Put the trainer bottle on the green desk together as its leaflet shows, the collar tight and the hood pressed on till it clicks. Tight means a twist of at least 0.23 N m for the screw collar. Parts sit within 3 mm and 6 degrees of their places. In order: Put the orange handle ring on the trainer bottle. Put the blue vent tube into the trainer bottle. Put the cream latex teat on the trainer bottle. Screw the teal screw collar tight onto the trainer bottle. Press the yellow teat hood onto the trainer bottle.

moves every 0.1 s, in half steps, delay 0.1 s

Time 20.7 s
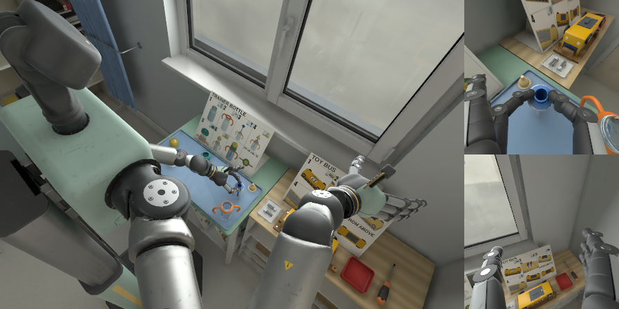C553 R596619323584530545548498412126t500425645i523574647m500574647r477574647e501605223 L526758400579561494490503401020t500519645i523410639m500482646r477410639e393702412

hold
L497494503i500504502r500504502
L497486503i500504502r500504502
L498470499t500487495i500504502m500517494r500504502
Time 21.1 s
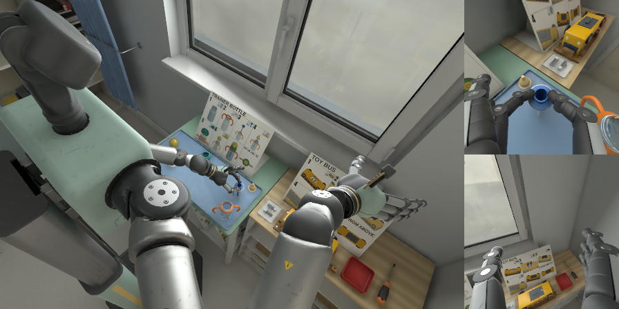C553 R596619323584530545548498412126t500425645i523574647m500574647r477574647e501605223 L526757401579561494490503400019t500518645i523415642m500482646r477415642e393702412

L498456499t500492497i500504502m500510497r500504502
L498430499t500494498i500504502m500508498r500504502e496494516
L499408497e499492521
L498396495500504500500t500493498i500503501m500510497r500503501e503492520
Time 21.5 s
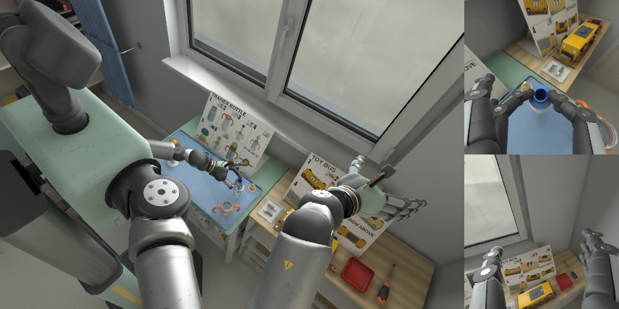C553 R596619323584530545548498412126t500425645i523574647m500574647r477574647e500605223 L526742401579561494491503400020t500519645i523420644m500481646r477420644e391701415

L490402486500508500500t500492497m500513496e504492517
L475426458498512499500t500490496i500502501m500515494r500502501e492498505
L457460428498514499500t500489495m500517493e479504492
L448482412500514500500t500487495m500520492e470508484
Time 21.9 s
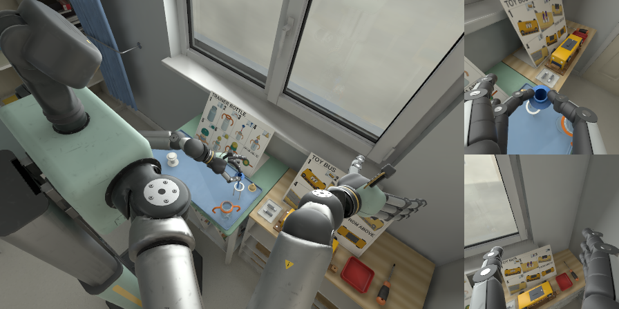C553 R596619323584530545548498412126t500425645i523574647m500574647r477574647e500605223 L521727392578561488483503402020t500518645i523422645m500481646r477422645e389700416

L447500409500514500500t500489496m500517494e465508480
L457534426500510500500t500494498i500501500m500510497r500501500e465508478
L469566447500506500500m500509497
L482584474
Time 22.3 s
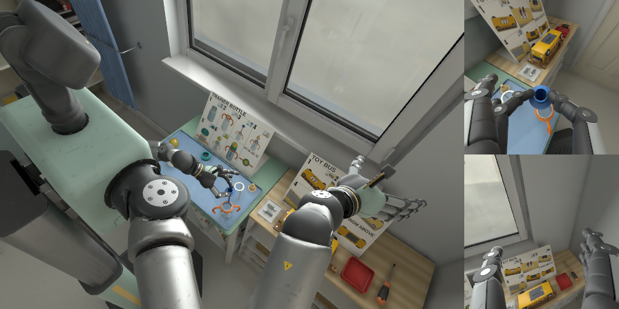C553 R596619323584530545548498412126t500425645i523574647m500574647r477574647e501605223 L512734375577561482475503403020t500518645i523423646m500481646r477423646e382702411

L492588493
L497570501i500499500r500499500
L497544501
L496520500t500494498
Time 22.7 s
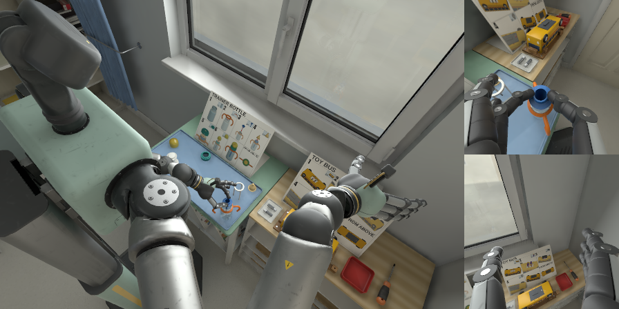C553 R596619323584530545548498412126t500425645i523574647m500574647r477574647e501605223 L512749375577561482475503403020t500518645i523422645m500481646r477422645e380703408

L496504499
hold
hold
hold
L498500499505500498500
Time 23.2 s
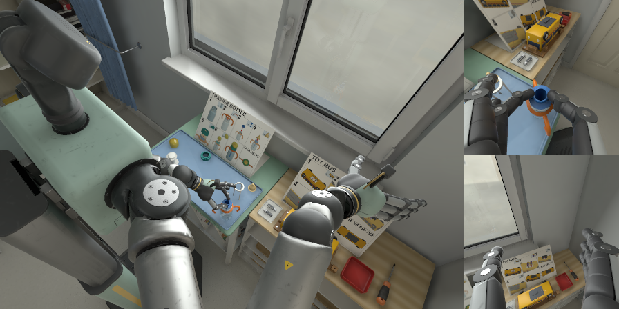C553 R596619323584530545548498412126t500425645i523574647m500574647r477574647e501605223 L512750374577561482475503403020t500518645i523422645m500481646r477422645e380703408

L499504497507500498500
L499508497504500500500
L498510499503500499500e505498504
L497512501
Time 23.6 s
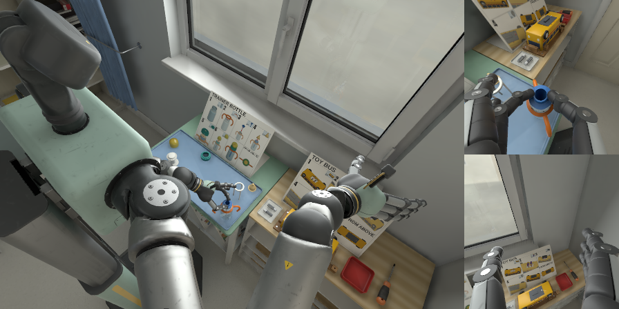C553 R596619323584530545548498412126t500425645i523574647m500574647r477574647e501605223 L512751374578561484475506403020t500518645i523422645m500481646r477422645e381703408

L497512501
hold
hold
hold
Ri500502499r500502499
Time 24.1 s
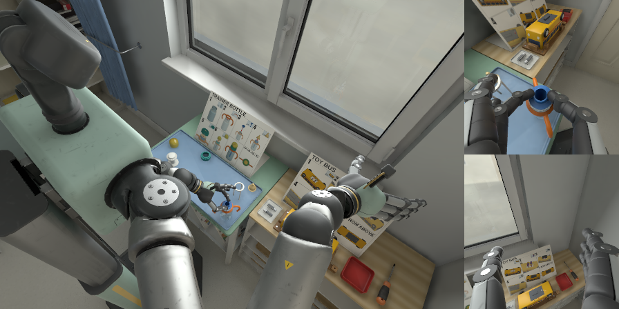C553 R596619323584530545548498412126t500425645i523574647m500574647r477574647e501605223 L512753374578561484475507403020t500518645i523422645m500481646r477422645e381703408

Ri500510496r500510496
Ri500517491r500517491
Ri500515492r500515492
Ri500516490r500516490
Ri500515489r500515489
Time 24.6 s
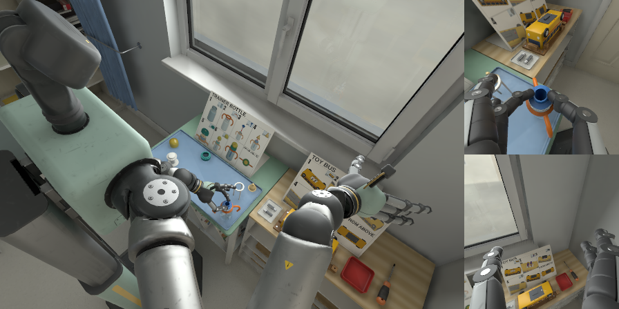C553 R596619323584530545548498412126t500424645i523592637m500574647r477592637e501605223 L512753374578561484475507403020t500518645i523422645m500481646r477422645e381703408

hold
hold
hold
R496500500t500504500m500497500 Lt500497499m500505498
R495502502t500507500m500493500 Lt500501500m500501500
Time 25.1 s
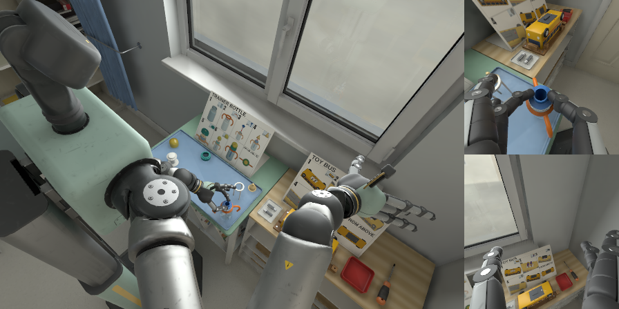C553 R596619323584530545548498412126t500425645i523601631m500573647r477601631e501605223 L512753374578561484475507403021t500519645i523422645m500480646r477422645e381703408

Rt500509500m500491500 Lm500499500
R495500502t500510500m500490500
R493508508502500501500t500509500m500490500 Lt500501500m500499500
R487520517507500505500t500508499m500489499 L497498501m500499500
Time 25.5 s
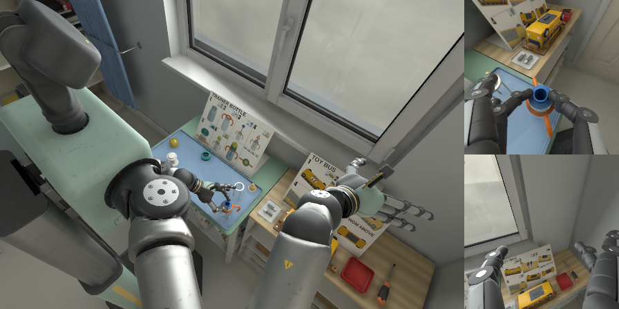C553 R595620324584530546548499412106t500437646i523601631m500560647r477601631e501605223 L512753374578561484475507403024t500520645i523422645m500478647r477422645e381703408

R479542533521504517500t500506499m500489499 L492488503t500505500m500496500
R472562545537508531500t500506500m500489500 L487476506
R471568549553512546500t500507500m500490500 L478460517t500504500i500490495m500498500r500490495
R472564547564514556500t500508500m500489500 L471450532500498500500t500503500i500486492r500486492
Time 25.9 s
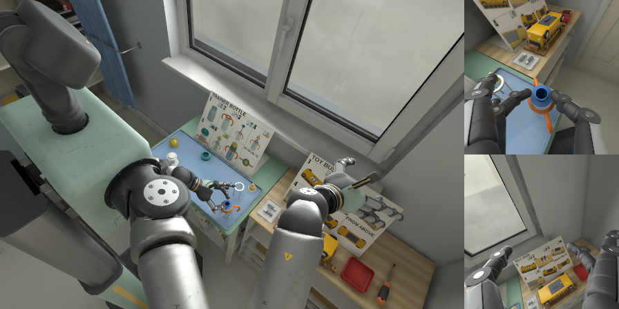C553 R591633332579535550539532414086t500444645i523601631m500547647r477601631e507606225 L510748376578561484475507403031t500524645i523420645m500475647r477420645e378702409

R470562546568518562500t500509500m500489500e528514511 L464448550497492501500i500486492r500486492
R470560544566522563500t500509500m500488500e530516511 L463454565496486500500i500487491r500487491
R473560543563522566500t500509500m500488500e533514515 L467464575496482500500i500489492r500489492
R475562544561524570500t500509500m500488500e531512514 L471472583496480500500i500492493r500492493
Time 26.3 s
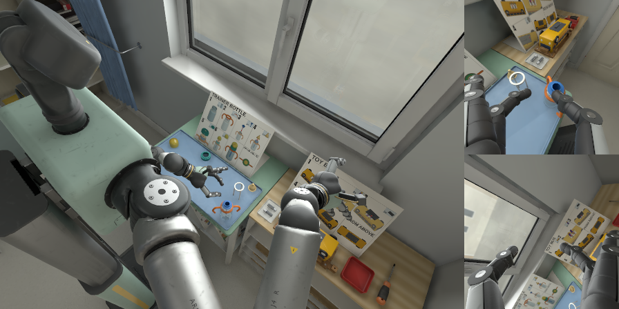C553 R585647342568545558499580440063t500453645i523601631m500533646r477601631e513609227 L502739390578561490484504401033t500526645i523403634m500475647r477403634e369699415

R475560544559528571500t500509500m500495500e534512517 L472476586496480500500i500495495r500495495
R473560543553530574500t500509500m500495500e537512520 L470480585496482500500
R473560543551530575500t500510500e538512523 L472480579496484500500
R475560544548532576500t500511499m500498500e541518526 L476482568497486501500
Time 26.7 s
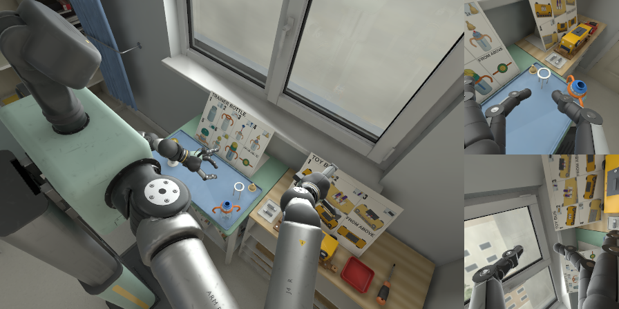C553 R580661352554553565443580483045t500463645i523601631m500526646r477601631e521612232 L496734408579562499498501400033t500526645i523398629m500475647r477398629e362694421

R475562544544534576500t500503499m500496499 L483486549498490499500i500499500r500499500
R475560544539536577500t500511498i500499500m500483495r500499500 L489492530
R473562543537538578500t500502500i500502498m500501500r500502498 L492496514
R473562543534538579500t500504500
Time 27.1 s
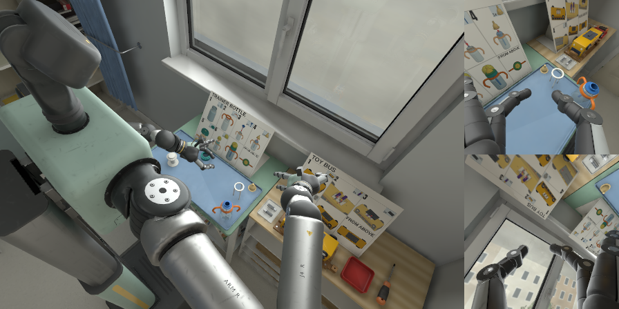C553 R574676362539560570408533524027t500472644i523599633m500517644r477599633e531615239 L494732416579562502503500400033t500526645i523397629m500475647r477397629e359692424

R475560544530540580500t500501501i500503498r500503498
R475562544526542583500i500504496m500504501r500504496
R475562544524544584500i500503497r500503498 L497498501
R475562544520544582500i500502498
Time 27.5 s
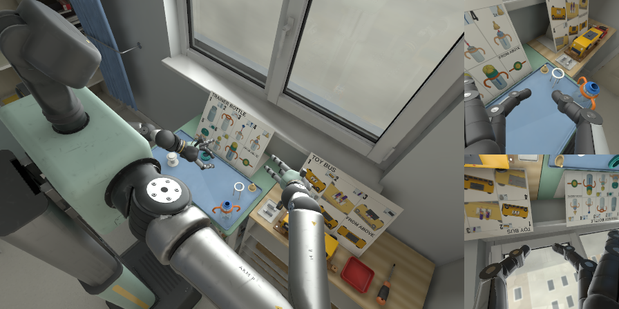C553 R569690372523565573421468553035t500473645i523602630m500525646r477602629e540620248 L494732416579562502503500400033t500526645i523397629m500475647r477397629e359692424

R473560543514544580500
R473560543509546583500
R475562544507546584500
R474562546503546582500
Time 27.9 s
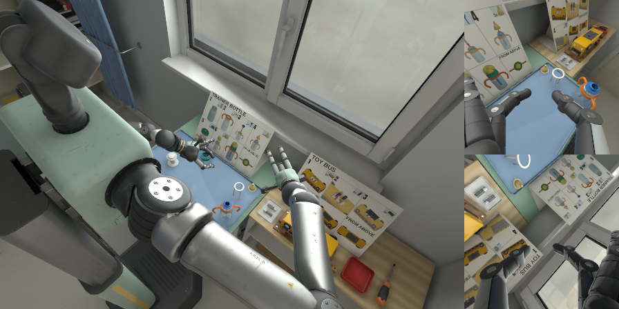C553 R563704382506568573477430567035t500473645i523603629m500525646r477602630e547627259 L494732416579562502503500400033t500526645i523397629m500475647r477397629e359692424

R477560545499546581500
R475562544495548581500e525536563
R475562544490548582500e523538569
R477560545487548580500e518540567
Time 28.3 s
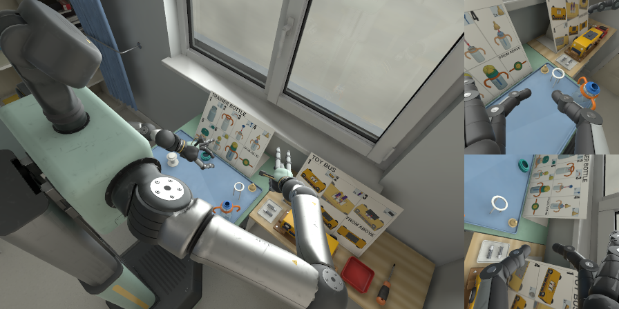C553 R558718392489569572545439566035t500473645i523603629m500525646r477601630e553636273 L494732416579562502503500400033t500526645i523397629m500475647r477397629e359692424

R476568542483548579500
R476574542480546576500
R478580541482536559500
R478590541486526542500
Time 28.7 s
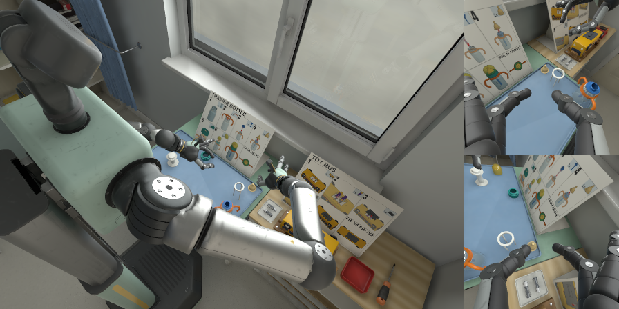C553 R553735402473568568586486549035t500473645i523603629m500525646r477601630e554647288 L494732416579562502503500400033t500526645i523397629m500475647r477397629e359692424

R482594536494514521500
R484596530498506506500e482554564
R486592525
R488584519
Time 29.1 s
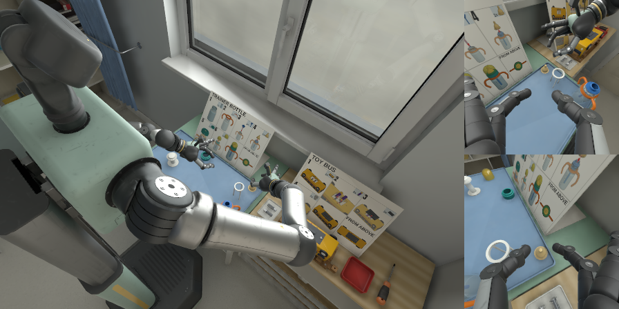C553 R549757409470568568590496543035t500473645i523603629m500525646r477601630e550660302 L494732416579562502503500400033t500526645i523397629m500475647r477397629e359692424

R492566514
R495542509
R497520503501500498500
hold
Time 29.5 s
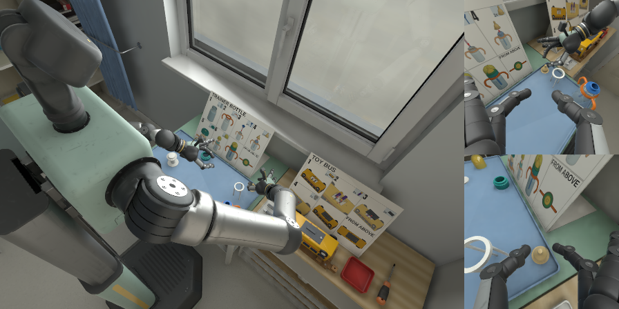C553 R548768411471568568590496543035t500473645i523603629m500525646r477601630e546667308 L494732416579562502503500400033t500526645i523397629m500475647r477397629e359692424

hold
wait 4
R498496499
hold
hold
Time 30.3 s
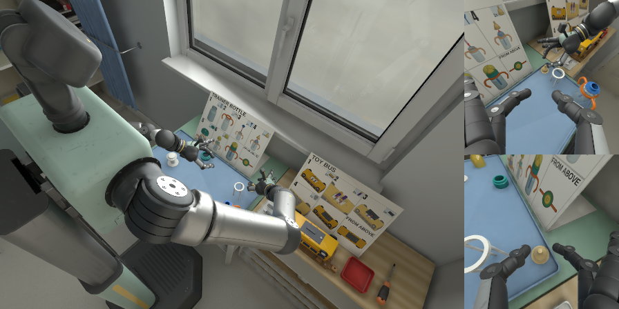C553 R548767411471568568590495543035t500473645i523603629m500525646r477601630e546666308 L494732416579562502503500400033t500526645i523397629m500475647r477397629e359692424

hold
R494508500t500504500m500497500
R491518501t500505500m500495500
R492526499499502502500t500505500
R496530499t500505500m500495500
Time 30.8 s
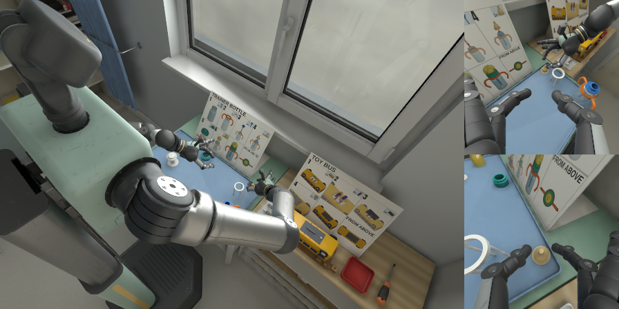C553 R547770411471568568590496543029t500476645i523603629m500522647r477601630e545669310 L494732416579562502503500400033t500526645i523397629m500475647r477397629e359692424

R496526499t500503499m500496499
R498516499t500511496i500496503m500484494r500499501
R498508499t500502500i500500501m500498500r500501499
Rt500506498i500499501m500493498r500500499
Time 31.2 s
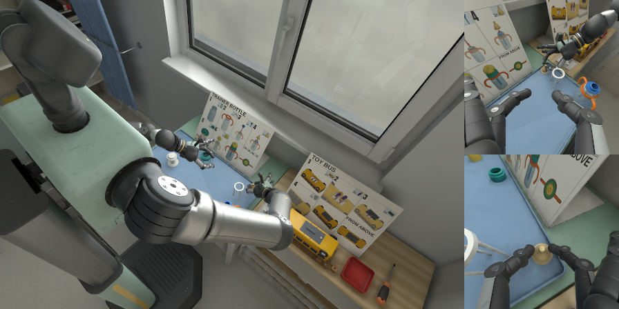C553 R547775411471567568590496542012t500483643i523601631m500512644r477601631e543671313 L494732416579562502503500400033t500526645i523397629m500475647r477397629e359692424

Rt500497502i500502498m500506503r500502498
Rr500503497
Rt500498501m500503502r500503497
Rt500503501m500497501
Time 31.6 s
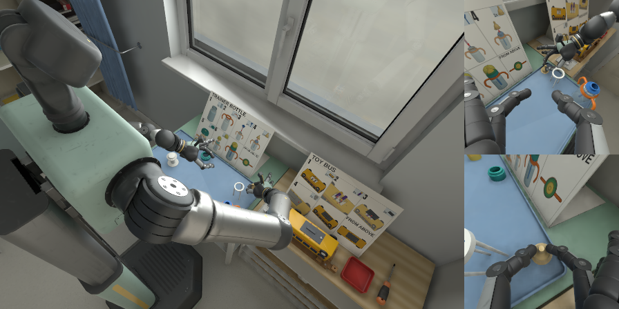C553 R547775411471568568591496542017t500482645i523602629m500516646r477600632e543671313 L494732416579562502503500400033t500526645i523397629m500475647r477397629e359692424

Rt500505500m500495500
Rm500495500
Rt500505500m500494500
Rt500501499m500498499
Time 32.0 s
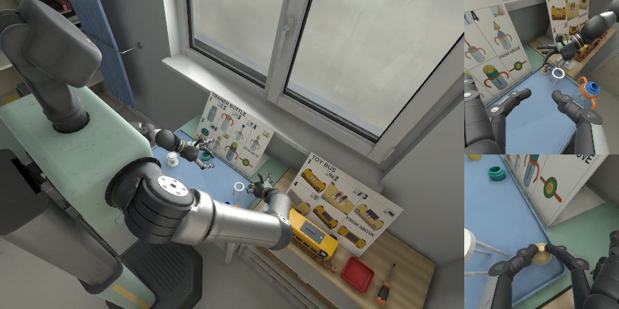C553 R547775411471568568591496542009t500486645i523602629m500512647r477599633e543671312 L494732416579562502503500400033t500526645i523397629m500475647r477397629e359692424

Rt500504498i500499501m500494497r500503497
Rt500507497i500497503m500489495r500499500
R498496499t500508496i500494505m500487494r500496503
R498484499t500508497i500494505m500488495r500495504
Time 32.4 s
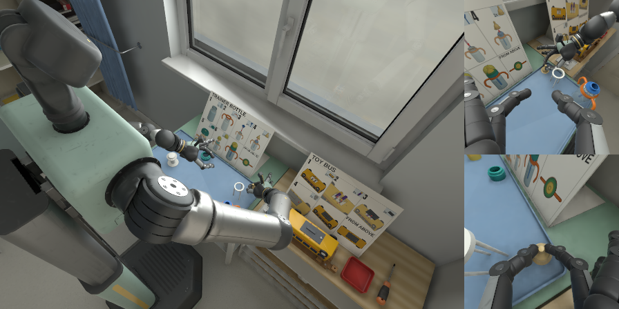C553 R547775411471568568591496542007t500486644i523600631m500511646r477594636e543671312 L494732416579562502503500400033t500526645i523397629m500475647r477397629e359692424

R498468499i500494505m500488495r500496503
R498444499500502500500i500494505e525466473
R497422497500506500500i500493505r500498501
R492408493500514500500i500493504
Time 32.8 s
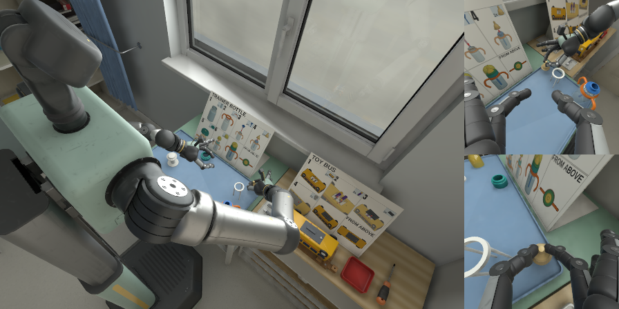C553 R547764411473568568591496540007t500486644i523592637m500511646r477590639e548665306 L494732416579562502503500400033t500526645i523397629m500475647r477397629e359692424

R484404485500522500500i500493504r500498501
R470410472500528500500i500493504r500496502
R458418458500530500500i500493504r500495503e505464419
R444440445499528502500i500493504r500495503e499468425
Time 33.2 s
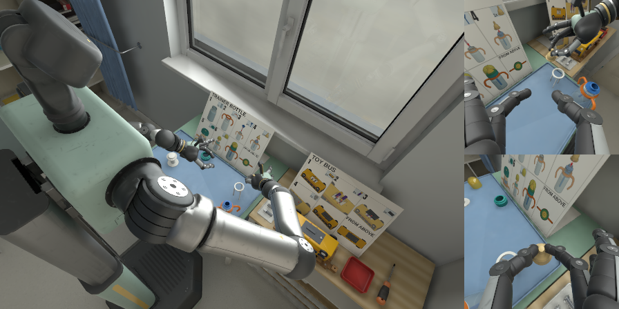C553 R542745405487569572598496521007t500487644i523584642m500511646r477586641e550657287 L494732416579562502503500400033t500526645i523397629m500475647r477397629e359692424

R435458435501528503500e491476428
R431478429502528501500
R430490426500528500500
R428496426500526500500
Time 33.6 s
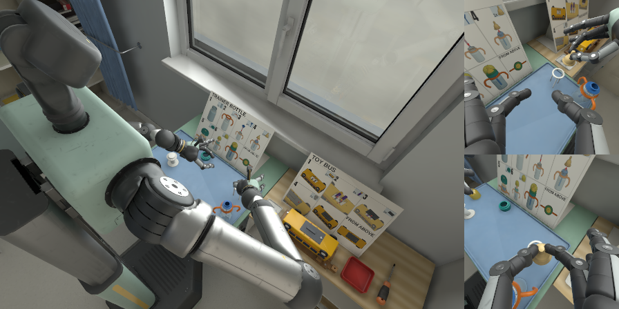C553 R528739390503569573600496500007t500487644i523579645m500511646r477583643e547653272 L494732416579562502503500400033t500526645i523397629m500475647r477397629e359692424

R429500428500526500500
R432502431500520500500
R442506439500510500500
R463514462
